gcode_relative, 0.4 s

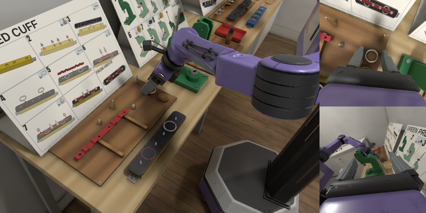R 563 -84 276, 2 100 -7, 98 -3 -22, 94. L 548 280 40, 48 4 -88, 7 -100 0, 52. Camera 303 858 574, 23 -67 -71, -91 -41 10

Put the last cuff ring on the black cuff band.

T2 G91 G1 X0.0 Y0.3 Z-2.0 A-0.2 B-0.1 C0.0 S52.4
